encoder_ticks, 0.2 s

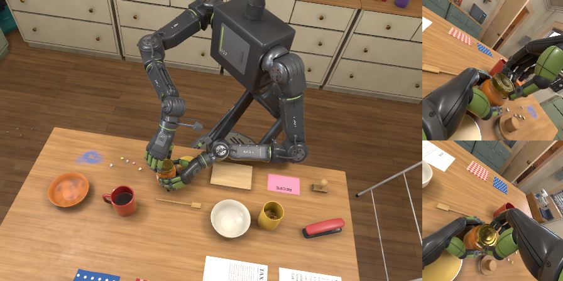R joints 81 -4 -90 73 51 -65 57, 526 165 115, 1 -1 -100, 89 46 0, 50, tips 15 13 124, 20 80 125, 4 76 126, -12 68 121, -28 70 109. L joints 3 35 -31 109 -33 -31 148, 525 165 58, 68 -69 -25, -71 -70 1, 60, tips 14 -12 124, 22 -85 126, 5 -87 125, -12 -89 121, -28 -102 103. Torso joints 412. Camera 839 733 1126, -41 -44 -80, -79 60 7
2975,2003,1024,2877,2627,1303,2693,50,15,13,124,20,80,125,4,76,126,-12,68,121,-28,70,109,2083,2442,1693,3283,1672,1696,3732,60,14,-12,124,22,-85,126,5,-87,125,-12,-89,121,-28,-102,103,412

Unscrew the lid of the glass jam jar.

2967,2037,1042,2856,2761,1409,2398,0,21,70,99,20,42,113,5,53,118,-12,68,121,-28,70,109,2080,2437,1696,3274,1661,1704,3735,45,16,-70,100,20,-52,119,6,-68,121,-10,-78,120,-28,-103,103,412
